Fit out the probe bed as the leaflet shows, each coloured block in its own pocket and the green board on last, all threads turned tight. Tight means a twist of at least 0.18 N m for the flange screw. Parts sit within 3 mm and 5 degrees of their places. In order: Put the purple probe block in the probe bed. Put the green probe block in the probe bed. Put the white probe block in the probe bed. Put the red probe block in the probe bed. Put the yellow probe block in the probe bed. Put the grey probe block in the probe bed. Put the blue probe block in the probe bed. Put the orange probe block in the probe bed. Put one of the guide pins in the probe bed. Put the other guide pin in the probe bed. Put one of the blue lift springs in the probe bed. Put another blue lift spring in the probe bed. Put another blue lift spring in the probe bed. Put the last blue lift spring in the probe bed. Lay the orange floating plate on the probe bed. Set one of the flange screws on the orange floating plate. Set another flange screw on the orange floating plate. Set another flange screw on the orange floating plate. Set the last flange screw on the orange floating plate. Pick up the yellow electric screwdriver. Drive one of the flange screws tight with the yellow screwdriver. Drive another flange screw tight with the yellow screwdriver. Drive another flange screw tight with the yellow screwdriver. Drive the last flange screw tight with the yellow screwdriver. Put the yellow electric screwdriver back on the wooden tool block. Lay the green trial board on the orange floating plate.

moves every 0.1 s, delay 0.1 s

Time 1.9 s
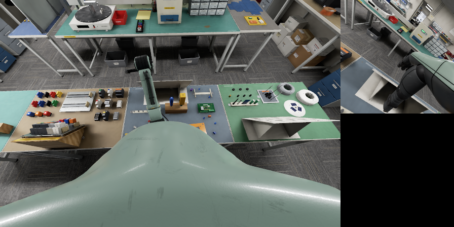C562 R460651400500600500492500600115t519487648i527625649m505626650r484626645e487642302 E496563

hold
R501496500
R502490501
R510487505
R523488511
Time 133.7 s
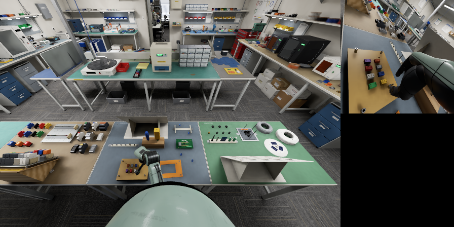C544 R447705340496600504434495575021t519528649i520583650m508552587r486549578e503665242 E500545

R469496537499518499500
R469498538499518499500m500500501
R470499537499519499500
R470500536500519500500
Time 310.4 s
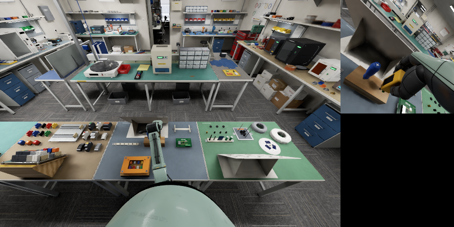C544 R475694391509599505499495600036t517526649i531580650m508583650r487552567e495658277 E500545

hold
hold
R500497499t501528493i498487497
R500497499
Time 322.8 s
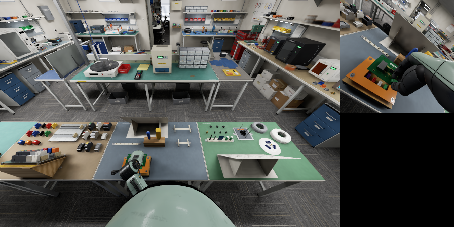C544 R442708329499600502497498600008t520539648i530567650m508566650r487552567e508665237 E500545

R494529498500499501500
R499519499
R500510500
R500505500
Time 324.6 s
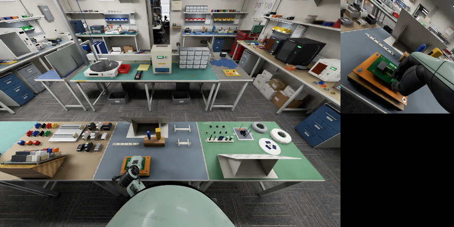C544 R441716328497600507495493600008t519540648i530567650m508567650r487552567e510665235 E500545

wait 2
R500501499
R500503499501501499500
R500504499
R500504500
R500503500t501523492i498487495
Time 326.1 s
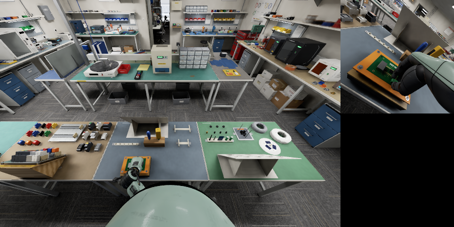C544 R441721328498600507496493600008t519540648i531567650m508567650r487552567e510665235 E500545

Rt500518494i498490496m500491495
Rt500506499i499497499m500497499
Rt500499500i500501500m499500500
Rm499501500
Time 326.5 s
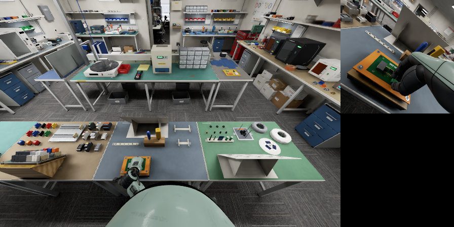C544 R441721328498600507496493600011t519538649i531568651m507568651r487552567e510665235 E500545

Ri500501500
Rt500500499i500501500m500501500
Rt500498500i500503500m500503500
Rt500494500i500508499m500509499r500499504
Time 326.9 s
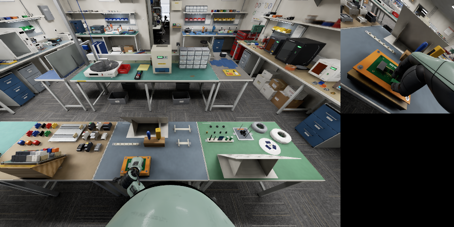C544 R441721328498600507496493600014t519537648i531570651m507569651r487552567e510665235 E500545

Rt500493500i500509499m501510499r500498506
Rt500496500m501507499r500499506
Rt501500500m501502500r500499507
Rt501502500r500499506
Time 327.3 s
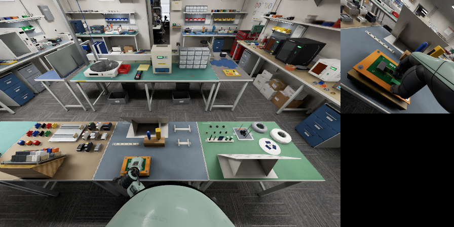C544 R441721328498600507496493600028t519532648i531578650m508579650r487550576e510665235 E500545

Rt500503500r500498505
Rr500499503
R500499500
R500495500
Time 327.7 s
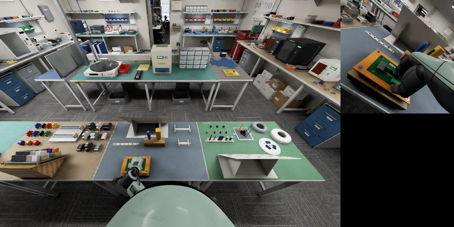C544 R441721328498600507496493600025t519534648i531578650m508578650r487548580e510665235 E500545

R500489500
R500481500
R500474500
R500466500
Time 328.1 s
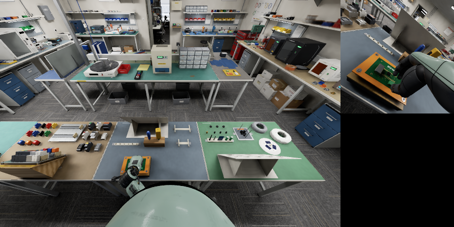C544 R441712328498600508496492600025t519534648i531578650m508578650r487548580e510665235 E500545

R500461500
R500462500
R500466500
R499472500
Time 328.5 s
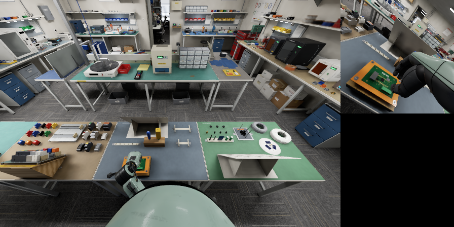C544 R441696328498600508496492600025t519534648i531578650m508578650r487548580e508665237 E500545

R500478500
R500485501
R500490501
hold
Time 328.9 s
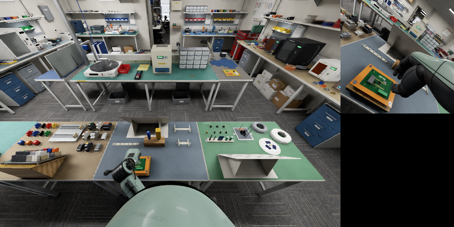C544 R441688328498600508496492600025t519534648i531578650m508578650r487548580e506665239 E500545

R500499500
hold
hold
hold
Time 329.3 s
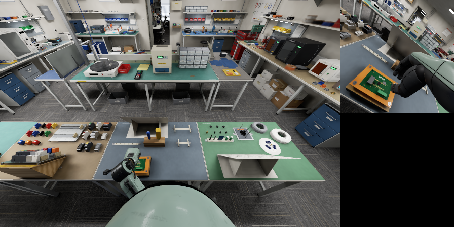C544 R441688328498600507496492600025t519534648i531578650m508578650r487548580e506665239 E500545

hold
hold
hold
hold
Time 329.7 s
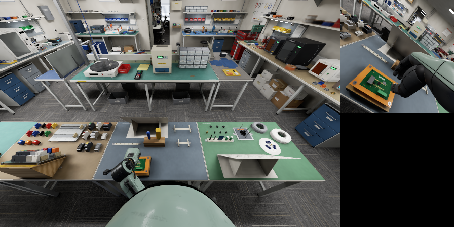C544 R441688328498600507496493600025t519534648i531578650m508578650r487548580e506665239 E500545

done
